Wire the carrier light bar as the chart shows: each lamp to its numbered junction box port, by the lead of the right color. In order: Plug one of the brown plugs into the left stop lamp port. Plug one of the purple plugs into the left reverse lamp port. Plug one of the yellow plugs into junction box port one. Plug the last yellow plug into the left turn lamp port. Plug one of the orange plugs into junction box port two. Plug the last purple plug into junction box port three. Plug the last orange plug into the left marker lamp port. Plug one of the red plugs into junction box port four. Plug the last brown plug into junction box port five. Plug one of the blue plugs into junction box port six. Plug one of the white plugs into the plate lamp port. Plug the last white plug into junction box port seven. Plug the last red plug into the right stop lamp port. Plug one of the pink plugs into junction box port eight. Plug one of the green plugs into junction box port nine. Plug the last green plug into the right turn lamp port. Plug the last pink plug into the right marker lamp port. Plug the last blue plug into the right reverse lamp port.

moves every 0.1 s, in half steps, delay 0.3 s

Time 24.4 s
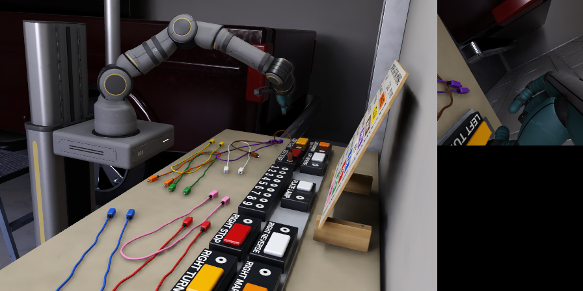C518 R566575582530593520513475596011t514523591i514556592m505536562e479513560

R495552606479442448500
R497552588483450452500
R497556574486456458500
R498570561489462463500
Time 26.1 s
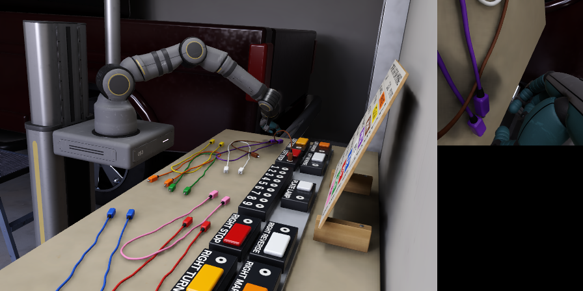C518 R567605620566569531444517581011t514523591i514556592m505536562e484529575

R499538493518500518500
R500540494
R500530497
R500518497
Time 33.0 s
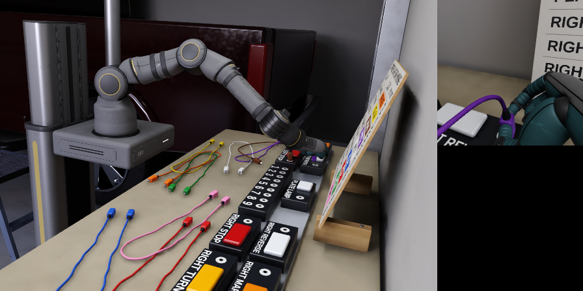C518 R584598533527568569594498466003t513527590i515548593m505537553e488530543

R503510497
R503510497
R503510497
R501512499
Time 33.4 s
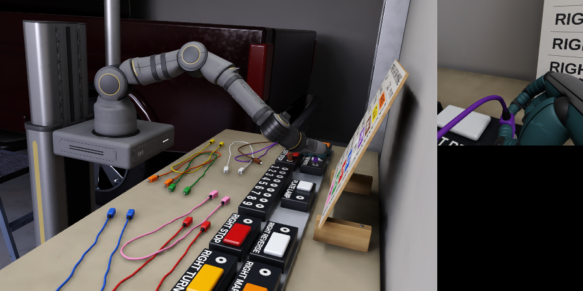C518 R585599534528566570594496466003t513527591i515548593m505537553e489532542

R501514499
R500516500
R500516500
R500518500
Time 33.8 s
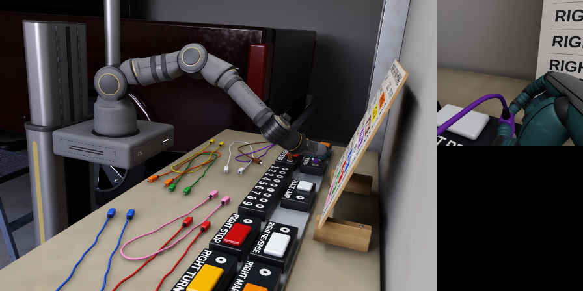C518 R586600533529566570594496466004t514526591i515548593m505537553e489533542

R500520500
R500524500
R499526501501500501500
R499528501
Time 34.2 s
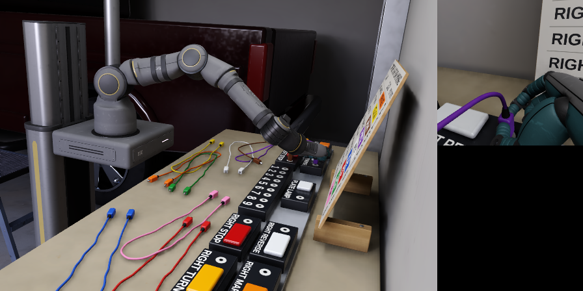C518 R586601533529566570594495466004t516526591i515548593m505537553e489534542

R499522501
R500524500
R500524500
hold
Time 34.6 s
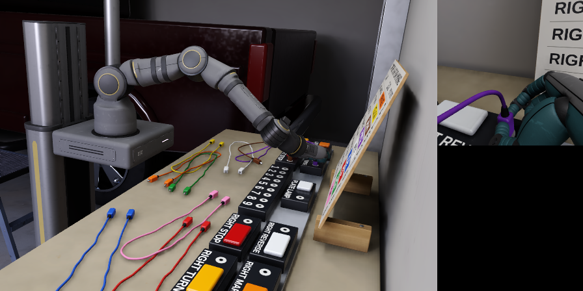C518 R586602533529565570594495466004t517526591i515548592m505537553e490535541

hold
hold
R500510500t499516492i503485490
R499498499t500506498i501494498
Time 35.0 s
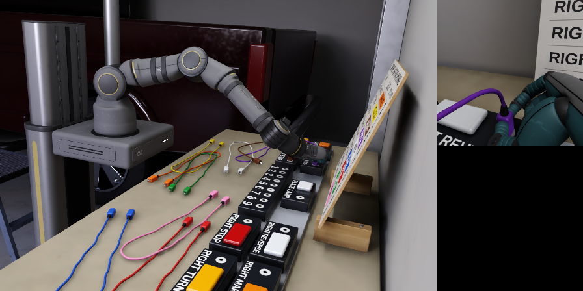C518 R586602533529565570594495466004t518526590i515548592m505537553e490535541

R499496499t500499500i500501500
R499494499t500498500
R499494499t500498500i500502500
R499492496t500497500i500503500
R493486482t499494501i499507500m500500501
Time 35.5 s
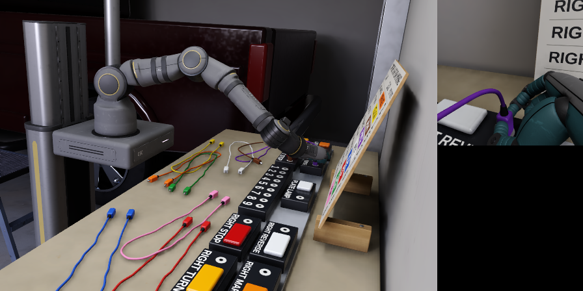C518 R586602533529565570594496466004t518526591i515548592m505537553e489535541

R486478463t498496500i499507499m500499505
R475458435t497499500m500498506
R465438414t498503499m500499506
R461410406t498503500m500500505
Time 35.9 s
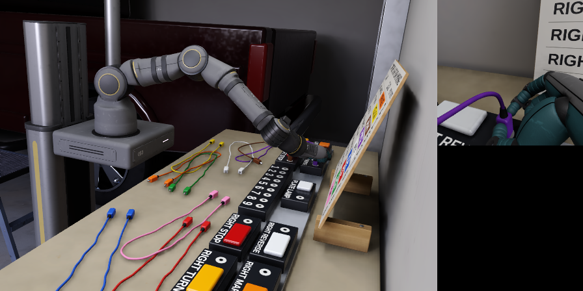C518 R586601533528565570594496466010t518522591i515552592m505537553e489534541

R462388414499498499500
R466372440494490497500
R469370472486478494500
R465400507475456486500i500499500
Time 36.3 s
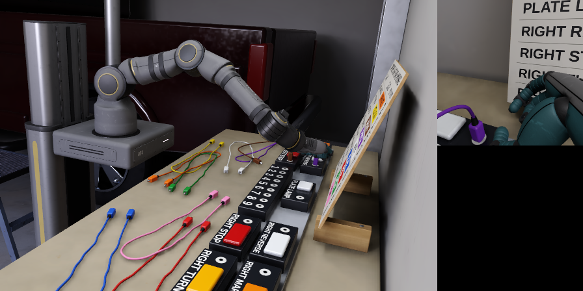C518 R581593522529565570594496465012t515522590i514557592m505536560e487530537

R457436537463436480500m500500501
R447472561458420472500
R442488578455412466500
R435496590456408462500e494480528
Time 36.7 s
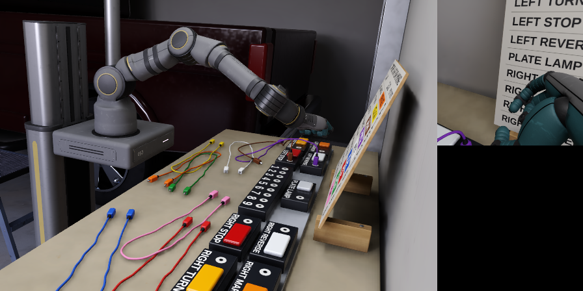C518 R576574515524569568596491475011t514522591i514557592m505536562e482521535

R427500597456408459500
R423502604461408455500
R420506607463406452500
R419508611468406450500
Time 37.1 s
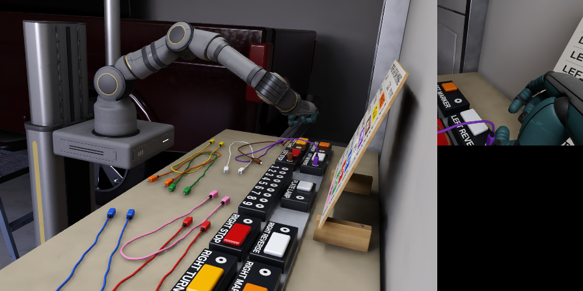C518 R567571525509582557595475521011t514523591i514556592m505536562e481518537

R416510614471406448500
R415512616475406446500
R412516616478406443500
R412520616482406442500
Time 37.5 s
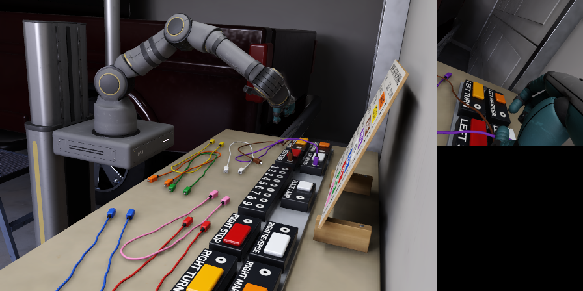C518 R555572541506591541565465568011t514523591i514556592m505536562e478512544

R410524617488406442500
R412528616492406441500
R413532614497406441500
R416538609500408441500
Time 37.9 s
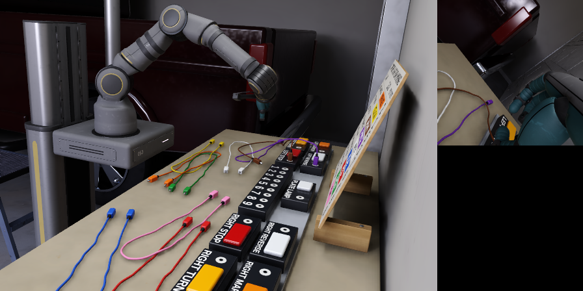C518 R543574558515593533513465593011t514523591i514556592m505536562e473506551

R419544603505410442500
R426548593509416446500
R436548580510422451500
R447548566512432458500
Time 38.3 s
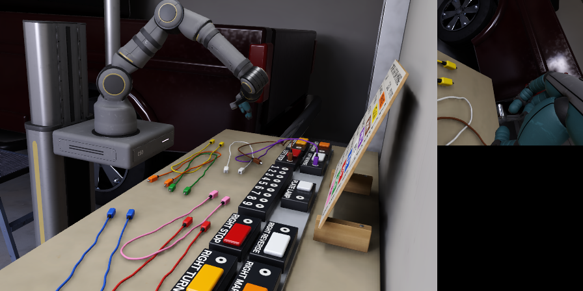C518 R530579576526588540457473586011t514523591i514556592m505536562e469502556

R456552555511440463500
R463564545511450469500
R467578538510458476500
R476588527509470483500e537544526
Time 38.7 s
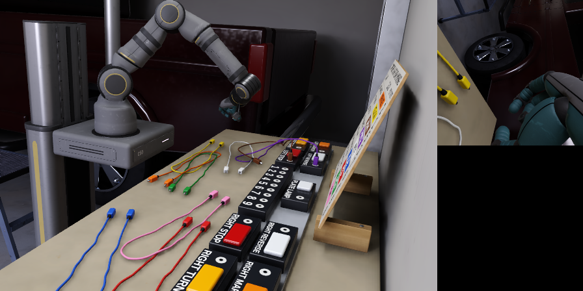C518 R520586591529578556420488559011t514523591i514556592m505536562e469502560

R483586520504482490500
R491562508
hold
hold
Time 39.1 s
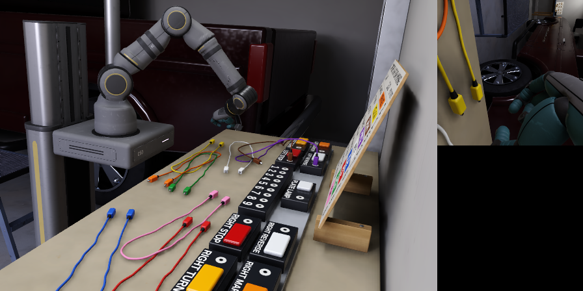C518 R515597598525570566407498537011t514523591i514556592m505536562e473507563

R499504499
hold
hold
R500520497499496501500
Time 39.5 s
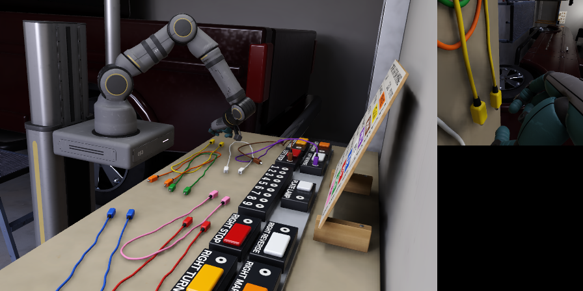C518 R514605599524569568406500533011t514523591i514556592m505536562e476512565

R499540496499494501500
R499552496499492501500
R500550497
R499534499
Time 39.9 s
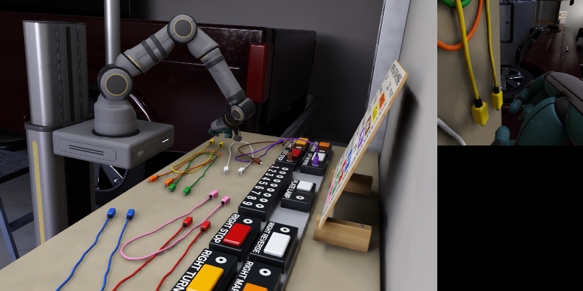C518 R514606599524570568406500533011t514523591i514556592m505536562e477512565

hold
hold
R500502497
hold
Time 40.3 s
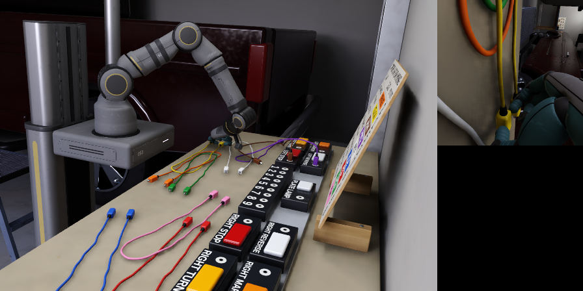C518 R514613599521570568404500530011t514523591i514556592m505536562e481517566

hold
Rt501502500i500497500
Rt501504500i500495500
hold
Rt501504500i501495500
Ri501495500
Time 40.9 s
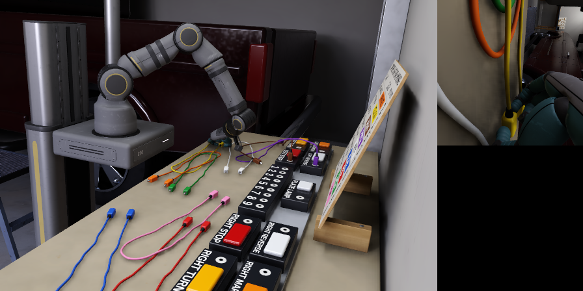C518 R514614599521570568405500530010t514523591i514555592m505536562e481518566

Ri501495500
Rt501500499i501497499
Rt501508495i502491494m500500498
Rt502515491i503485490m500500497
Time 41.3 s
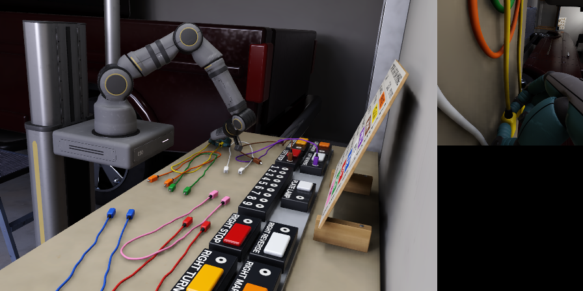C518 R513614599521570568404500530004t514527591i515551592m505536562e481518566

Rt502517491i503484490
Rt502518490i503483489m500500497
Rm500500497
hold
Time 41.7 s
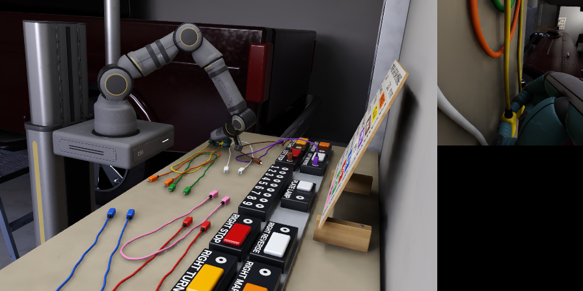C518 R513614599521570568404500530003t515527590i516550591m505536560e481518566

Rm500500497
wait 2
R500478500m500500498
R501454499500502500500
R504420493497508503500t502516491i503484490m500501498
